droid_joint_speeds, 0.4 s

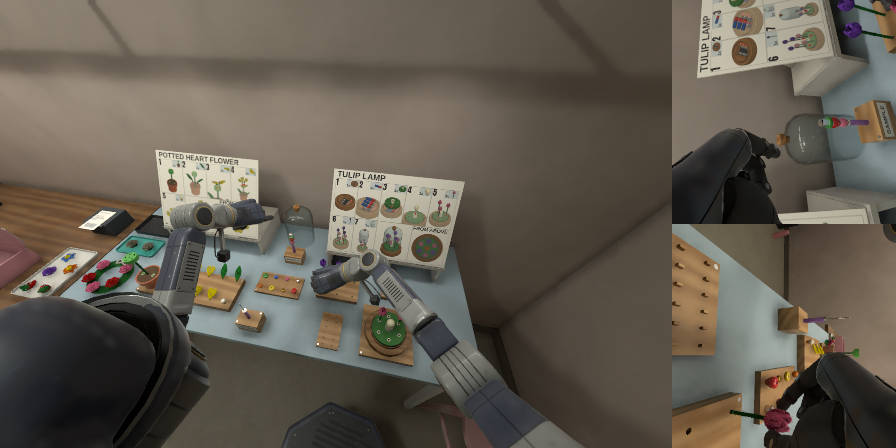R joints -17 43 -38 42 76 -59 -132, 474 203 886, 40 48 -78, -77 64 0, 11, tips 15 28 125, 15 64 126, 7 44 74, -10 40 66, -22 39 60. L joints 78 37 -52 95 51 -67 -77, 521 449 1055, 46 44 -77, -69 72 0, 72, tips 15 12 123, 16 -105 124, 6 -44 75, -10 -40 66, -22 -39 60. Torso joints 708. Base. Camera 111 28 1572, 67 22 -71, 32 -95 0

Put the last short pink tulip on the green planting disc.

[0.00, 0.01, 0.00, 0.02, -0.01, -0.01, 0.02, 1.00, 0.002, 0.024, -0.009, 0.004, -0.019, -0.008, 0.000, 0.000, -0.004, 0.000, 0.000, -0.006, 0.002, 0.003, -0.005, 0.00, 0.00, 0.00, 0.00, 0.00, 0.00, 0.00, 0.25, 0.000, 0.000, 0.000, 0.000, 0.000, 0.000, 0.000, 0.000, 0.000, 0.000, 0.000, 0.000, 0.000, 0.000, 0.000, 0.000, 0.000, 0.000, 0.000]
